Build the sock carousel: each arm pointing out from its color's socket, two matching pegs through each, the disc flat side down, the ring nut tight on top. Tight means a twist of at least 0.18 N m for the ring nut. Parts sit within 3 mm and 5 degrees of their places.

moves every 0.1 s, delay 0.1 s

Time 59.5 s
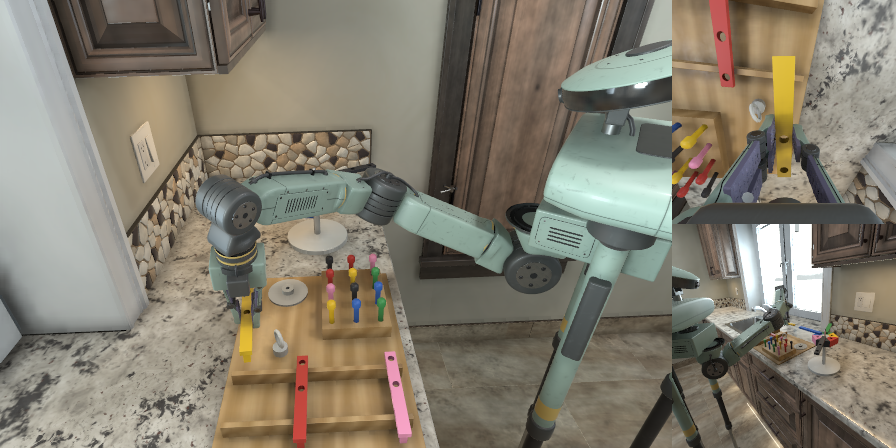C532 R458629394493598516402496482019e522599448

R500481550503490504500e513490540
R500482550503490503500e515491538
R500482550503490503500e516491536
R499482549504490503500e517493534
R499483551504490503500e518494533
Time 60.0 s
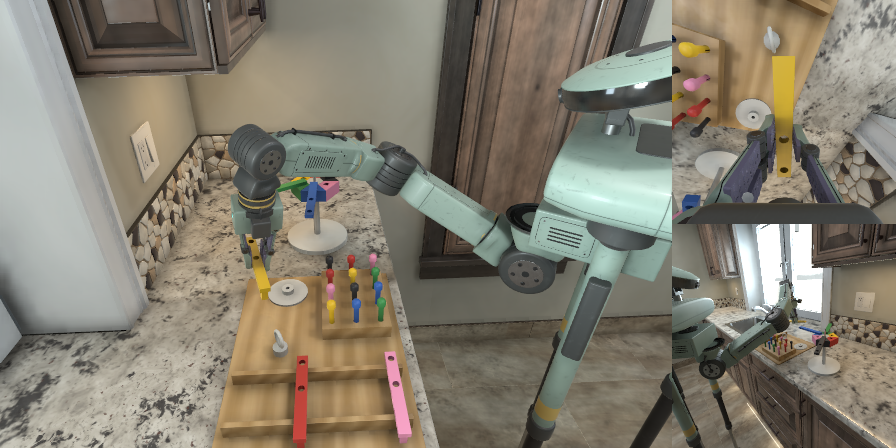C532 R460619421483597519407491463019e531595469

R499483552504489503500e520495532
R499484551504489502500e520496529
R499484550503490501500e519497526
R499485550503490501500e518498524
R499485552503490501500e518499522
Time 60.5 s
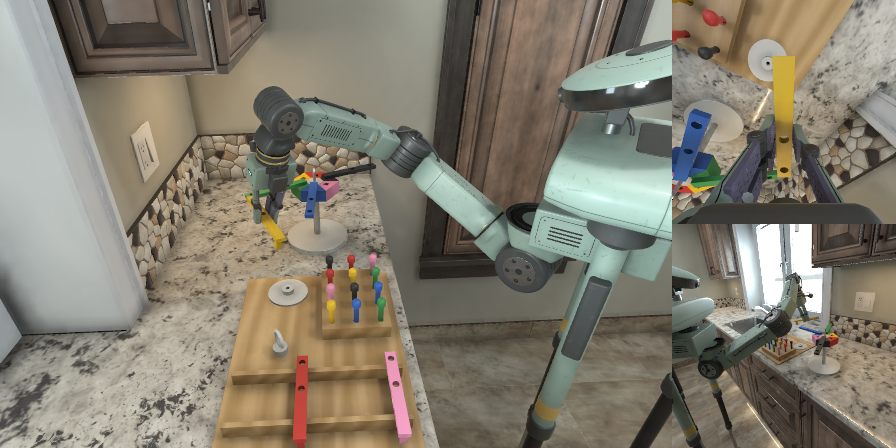C532 R460610449475595521417491445019e543593484

R498486550503490500500e516500518
R498487551503490499500e514500515
R498488551502490498500e512500512
R498490552501490497500e509499509
R498491553500490496500e505499505
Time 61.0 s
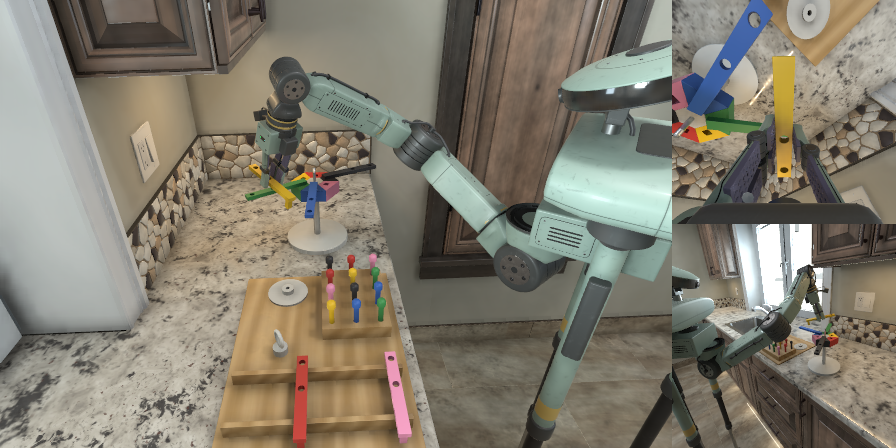C532 R461603477473594519429494430019e550593491

R498493552500491495500e500499499
R498496552499491494500e494498492
R498501549498491493500e487498486
R498506546498492492500e481498477
R498513532499494493500e481500479
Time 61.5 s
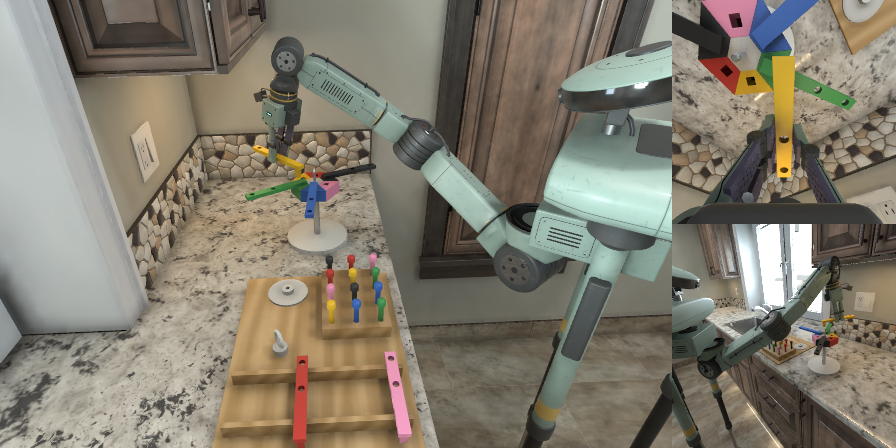C532 R461601505481598511442498419019e545592486

R499517521499496494500e483504483
R499514509499498496500e491505493
R499510502
R500505500500499499500
R500503500
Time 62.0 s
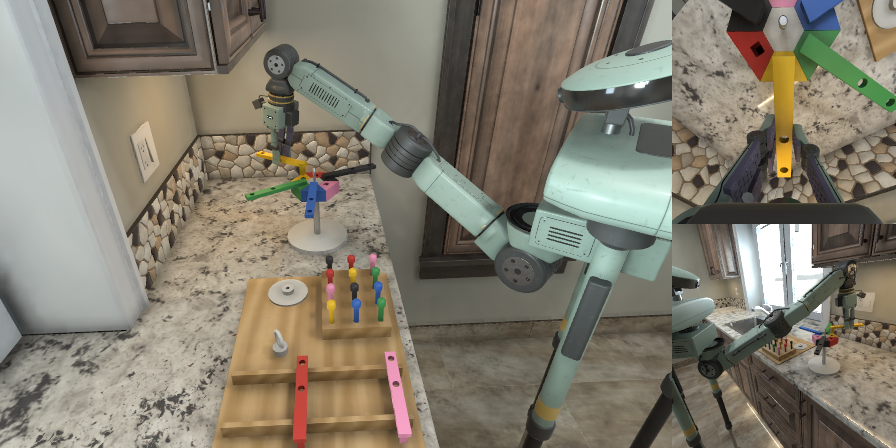C532 R461608513489599508447500415019e541594483

R500501499500500500500
hold
R500500500
hold
hold
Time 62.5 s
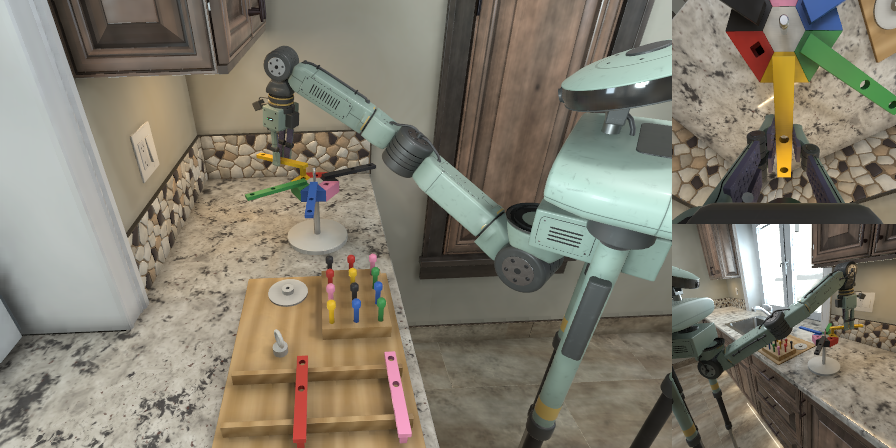C532 R461608513489599507447500415019e541594483

R500502500
R500504499
R500505499500499500500
R500506500
R500509500
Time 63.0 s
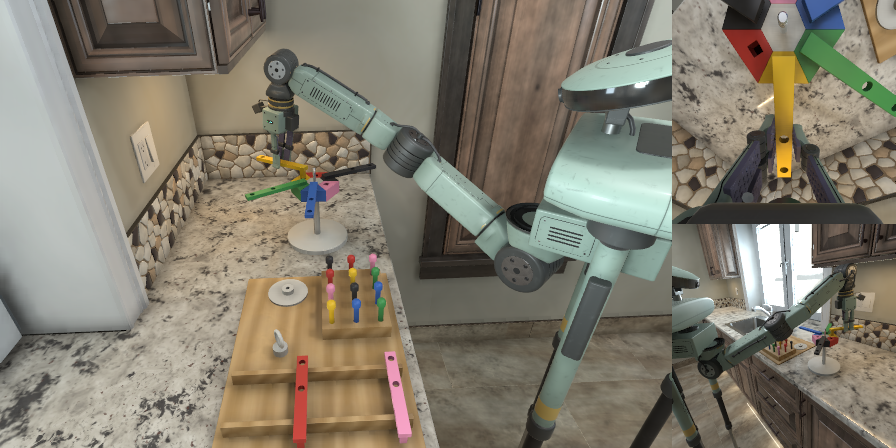C532 R461611513489599508448501415019e542596486

R500513500
R500513500
R500511500
R500506500
hold
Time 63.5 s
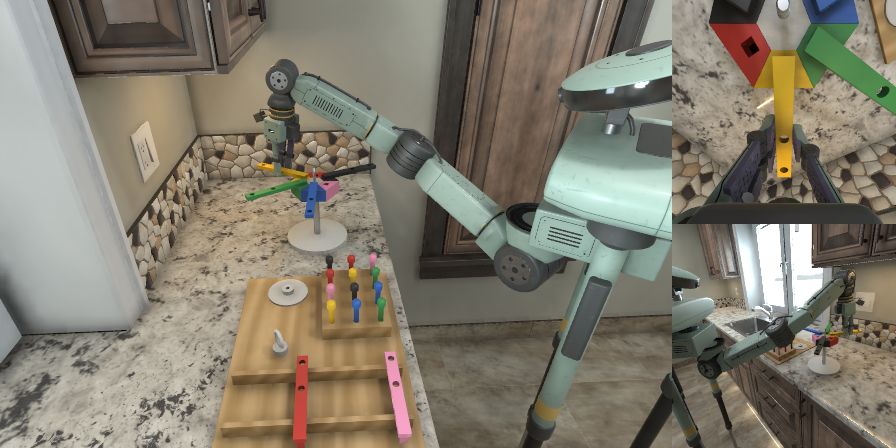C532 R461616513489599507448500415019e545600492

hold
R500500500500500501517
hold
hold
hold
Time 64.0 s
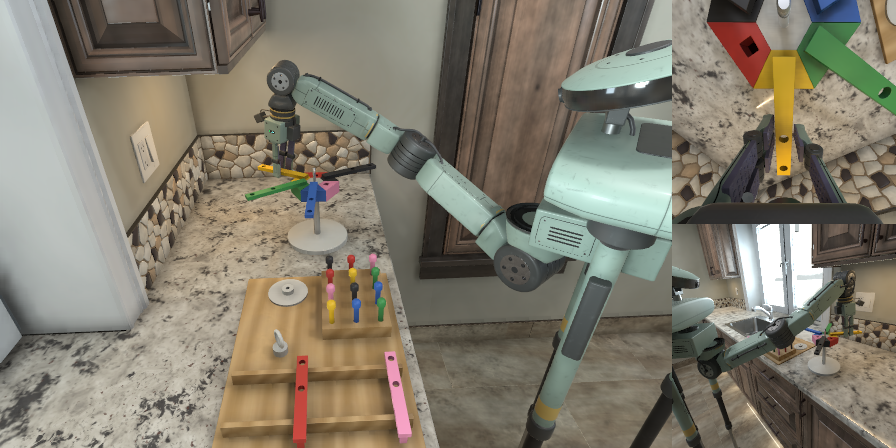C532 R461616513488599507448500415033e546600492

hold
hold
R500499500
R500490499
R500481496
R502479481500502500500
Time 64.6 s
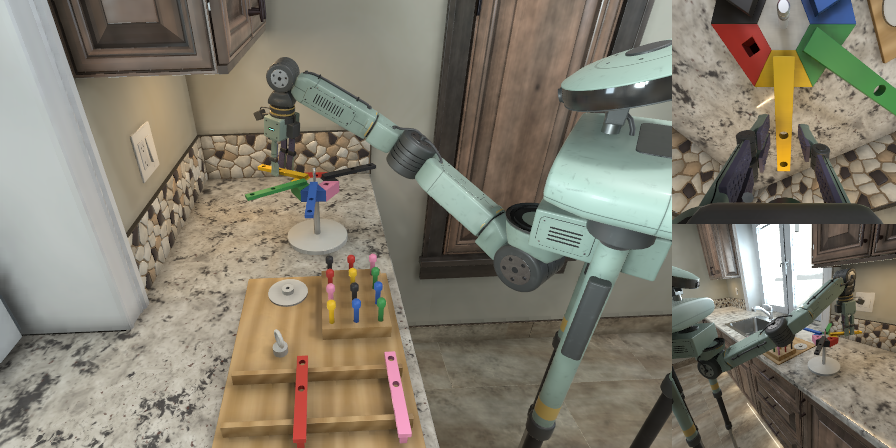C532 R461612512488599507448500415036e544597489

R504481465500505499500
R505488454500507499500e506491498
R506494449500508500500e509491503
R508499447500509500500e507495503
R509502446499510500500e503497500
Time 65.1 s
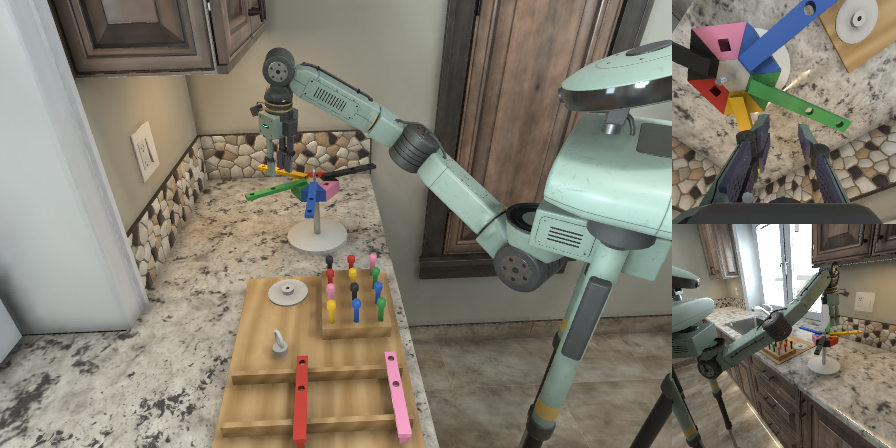C532 R463606488489599509437500422036e546593488

R509505446499511500500e500498498
R509506447499511500500e495498495
R509508447499511499500e493499492
R509509448499512499500e492500490
R510510447499512500500e491500489
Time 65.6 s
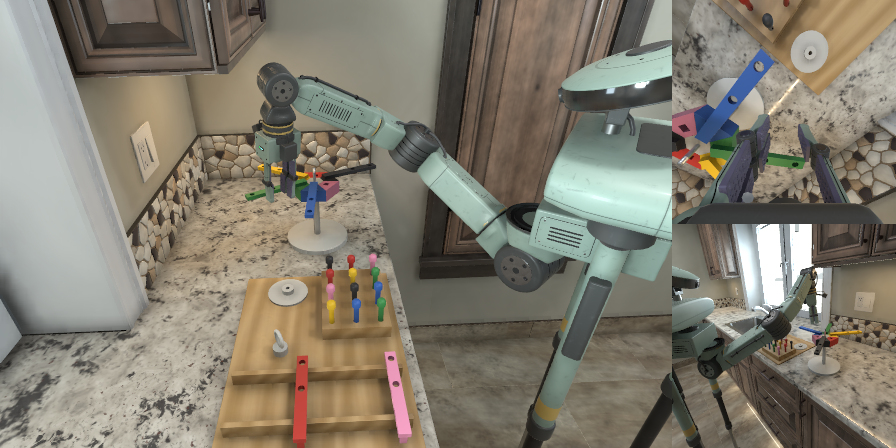C532 R466610459491599511422500437036e544592485

R510511447499512500500e490499486
R510512447499512499500e489499483
R510512448500512499500e488499481
R510512449500512500500e488499480
R511513449499512500500e488499479
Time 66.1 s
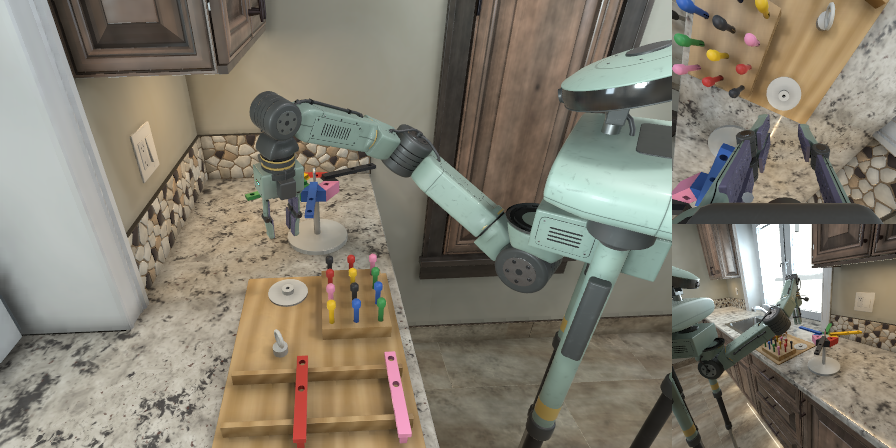C532 R471616430494599513410500457036e538591476

R511514449499511500500e488500477
R510515449500511500500e487500474
R511515450500511500500e487501473
R511515451499511500500e488502472
R511517450499511500500e488503470
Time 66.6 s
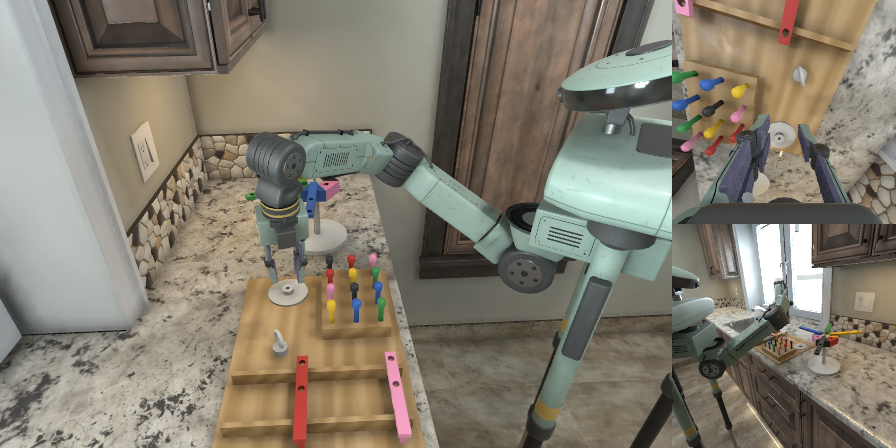C532 R476625402497599514403500477036e530592462

R511518450499510500500e488504468
R511519451500510500500e490505468
R511521451500509500500e490507466
R511522453499507500500e491508468
R510523457499505500500
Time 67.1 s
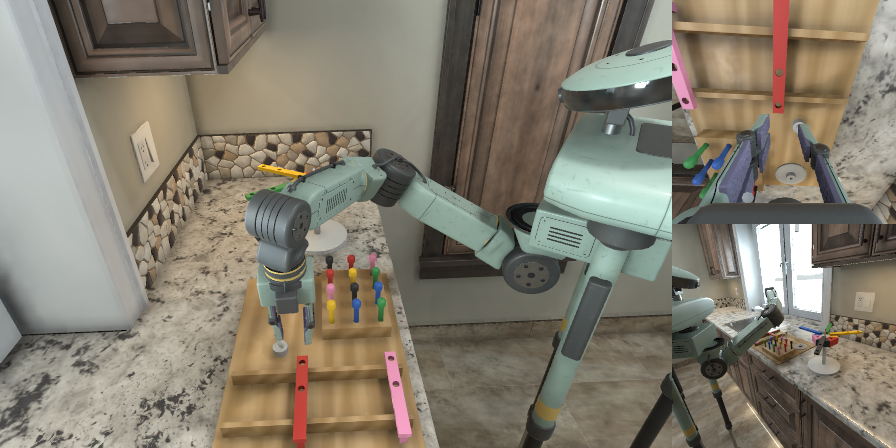C532 R480635375500599514400500494036e524595443

R508522467
R506519476
R503515487
R501509495
R500505499
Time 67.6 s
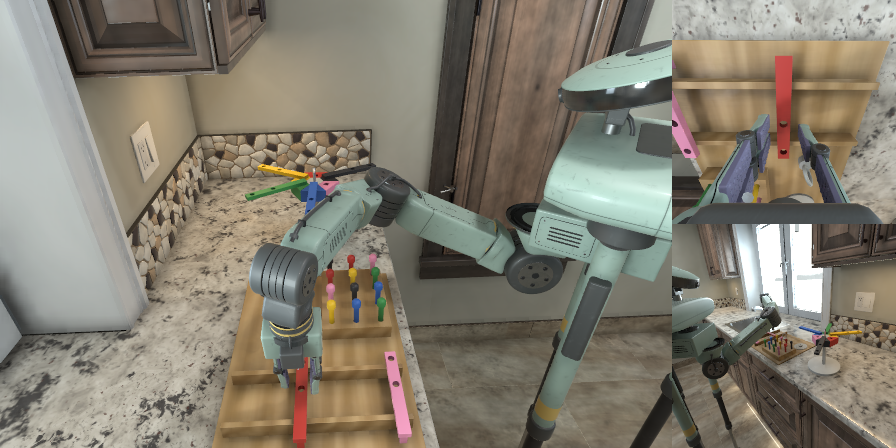C532 R483644364500599514400500496036e521599436

R500503500
hold
hold
hold
R500509500
R500517501e498504504
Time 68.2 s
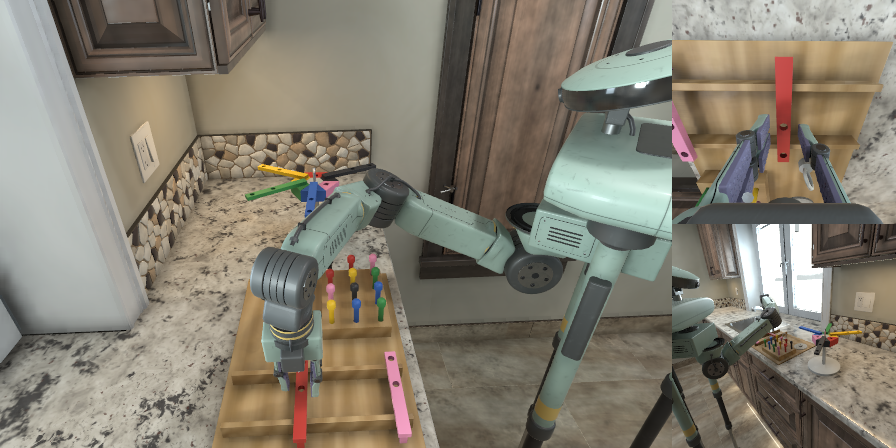C532 R483645364500599514400500496036e520600436

R499518501
R500511500
R500505500
hold
hold
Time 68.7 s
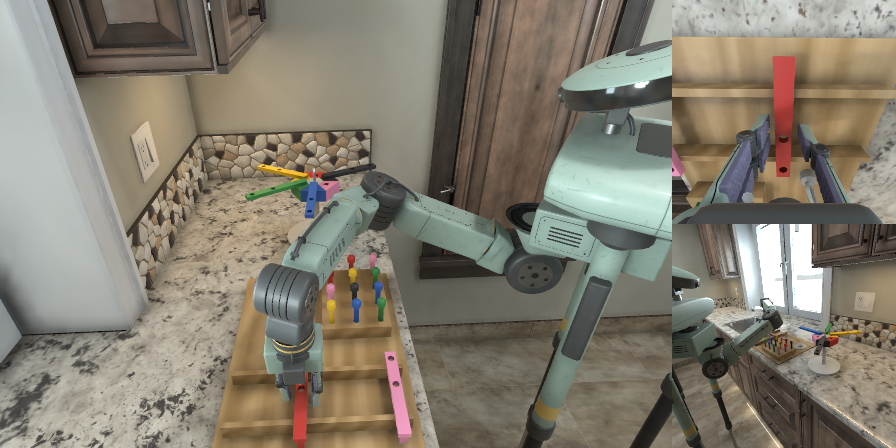C532 R482652364500599514400500496036e520602438

hold
R500500500500500500476
hold
hold
hold
hold
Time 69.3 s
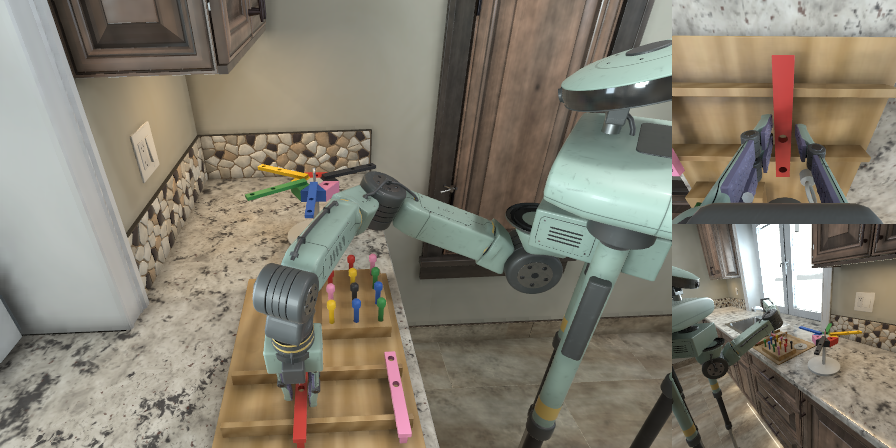C532 R482652364500599514400500496021e520602438

hold
hold
hold
R500495500500500500490
R500486500
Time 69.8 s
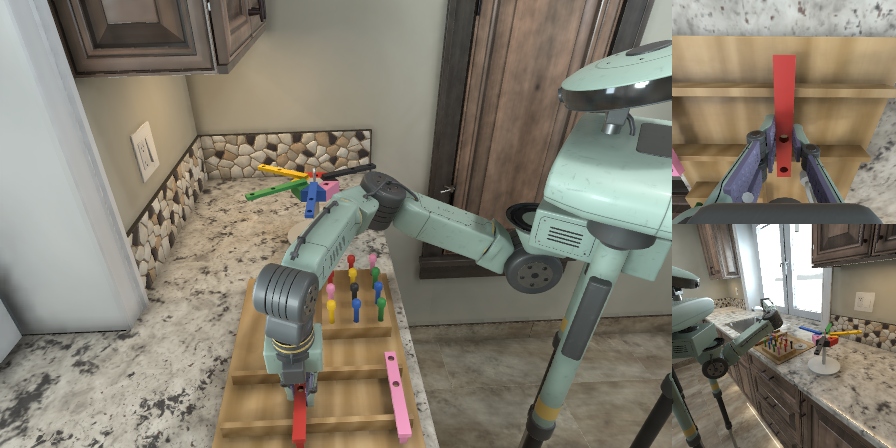C532 R482652364500599514400500496019e520602437

R500479499
R500477499
R500481500e505490496
hold
R501498500
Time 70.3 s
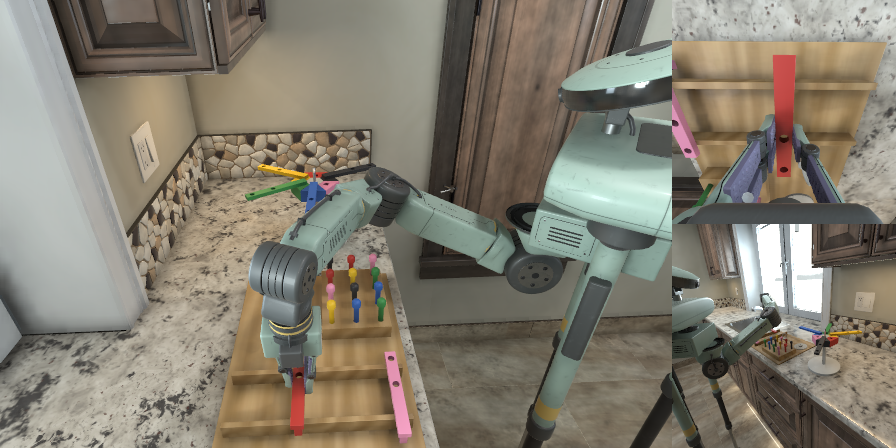C532 R482642364500599514400500496019e521598436

R500500500
hold
R503498505
R509495513
R515490522500500501500
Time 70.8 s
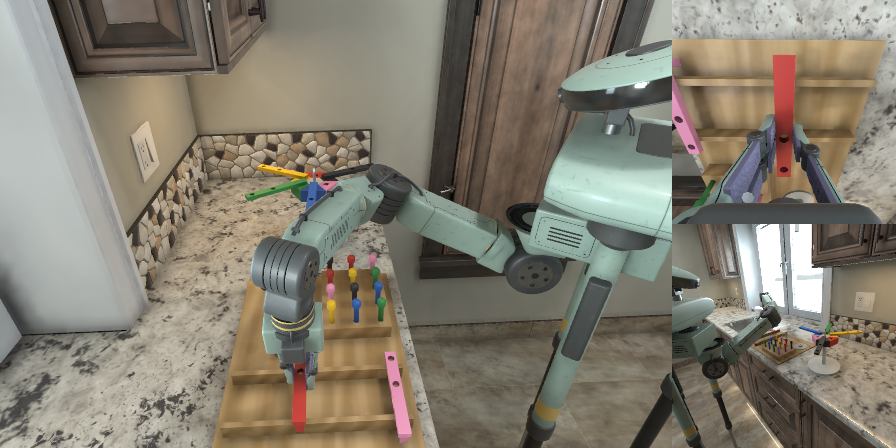C532 R484641366499599514400500496019e522597439

R520487531e510487535
R523484538500500501500e510492542
R524482543500501502500e509499544
R523482545501501503500e513498545
R522482546501501503500e519493544
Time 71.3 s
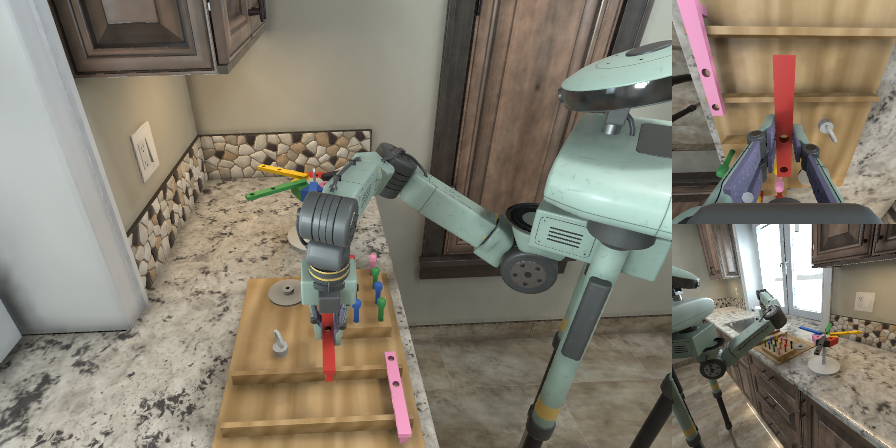C532 R497633386494599514400495497019e529593461

R521482546501501504500e524492544
R520482548501501504500e527493544
R518482549501501505500
R516482550500501505500
R513483550500501505500e535499541
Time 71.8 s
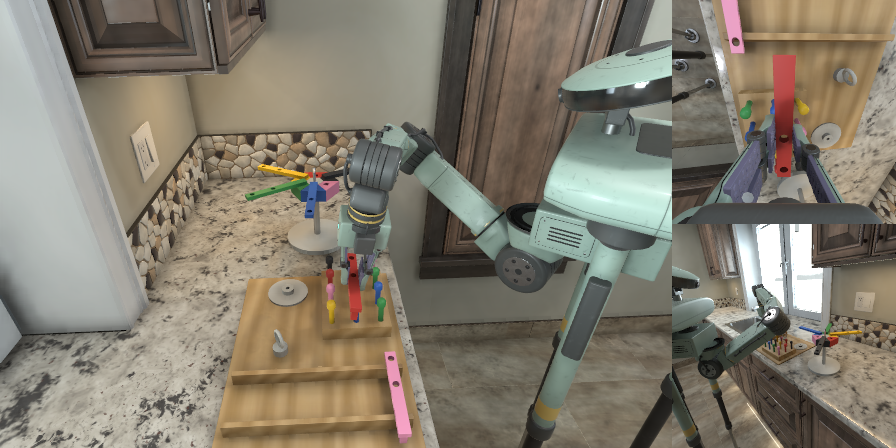C532 R508623412485598514401485498019e544591484

R511483550501501505500e538499538
R510483550501501505500e535505535
R508484551501501505500e534510534
R505484553501501505500e540507532
R504484553500501505500e549501529
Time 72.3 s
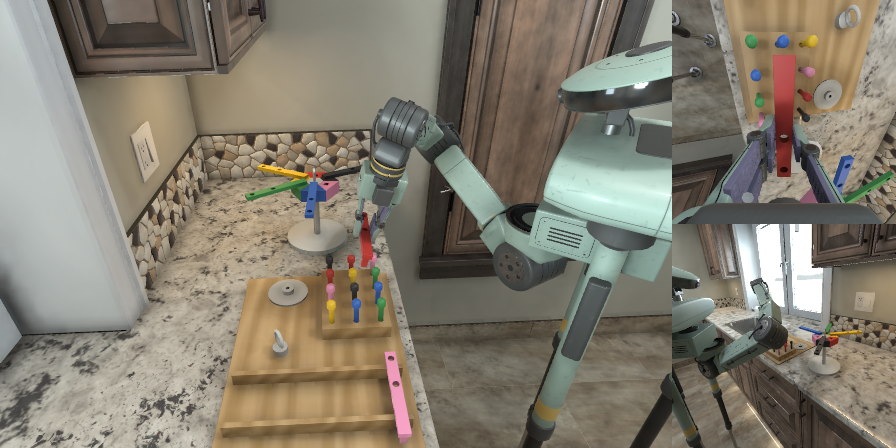C532 R514614439475596516403475499019e566594503

R501485552500501504500e552497523
R498486553501501504500e547500519
R495487552e536507516
R493488553500501502500e535503511
R490489551e528502507
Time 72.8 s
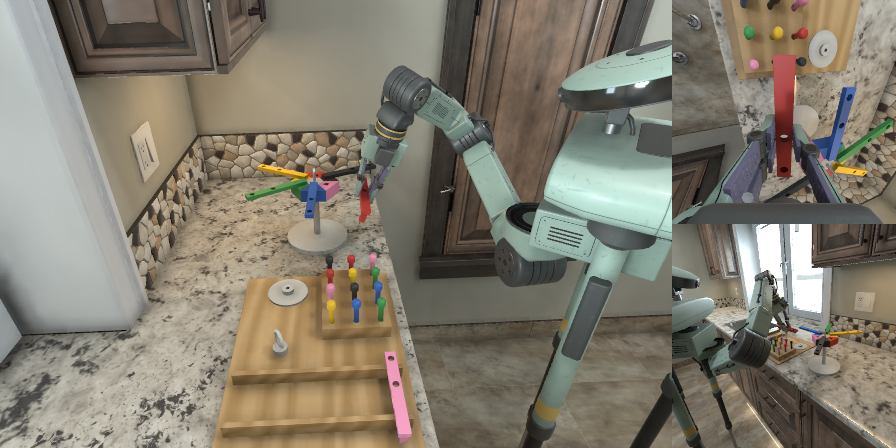C532 R514607467470594516405469501019e589595512

R488489551e515506506
R485492550e504508505
R481493551500501498500e498505502
R478494550500501496500e491501499
R476496547501501495500e484498496
